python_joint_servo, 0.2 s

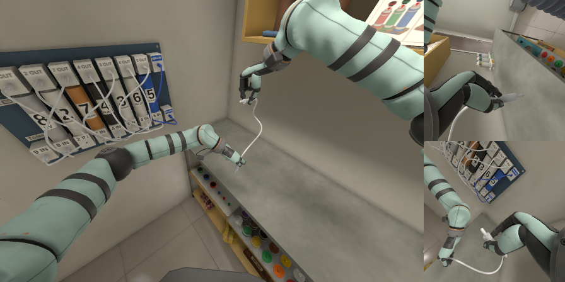R joints 97 51 -54 89 120 -95 50, 510 -71 1326, -1 0 -100, 76 65 -1, 3, tips 14 28 104, 14 49 105, 6 38 53. L joints 72 27 -68 71 -74 56 63, 506 -78 1043, 35 -43 -83, 61 78 -15, 1, tips 11 -31 104, 18 -46 106, 4 -43 105. Torso joints 361. Base. Head 4 38. Camera 96 7 1502, 77 5 -64, 7 -100 0
right.servo_j([1.686, 0.899, -0.947, 1.551, 2.088, -1.652, 0.864])
right.gripper.move(0.003)
right.move_thumb(0.014, 0.028, 0.104)
right.move_index(0.014, 0.049, 0.105)
right.move_middle(0.006, 0.038, 0.053)
left.servo_j([1.256, 0.477, -1.193, 1.233, -1.297, 0.982, 1.108])
left.gripper.move(0.001)
left.move_thumb(0.011, -0.031, 0.104)
left.move_index(0.018, -0.046, 0.106)
left.move_middle(0.004, -0.043, 0.105)
torso.move(0.361)
base.move(0.000, 0.000, 0.000)
head.move(0.069, 0.662)

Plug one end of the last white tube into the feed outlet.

right.servo_j([1.682, 0.865, -0.936, 1.535, 2.106, -1.650, 0.812])
right.gripper.move(0.000)
right.move_thumb(0.017, 0.054, 0.093)
right.move_index(0.018, 0.024, 0.092)
right.move_middle(0.006, 0.038, 0.052)
left.servo_j([1.237, 0.616, -1.159, 1.326, -1.243, 1.148, 0.893])
left.gripper.move(0.000)
left.move_thumb(0.014, -0.049, 0.098)
left.move_index(0.017, -0.033, 0.100)
left.move_middle(0.004, -0.039, 0.103)
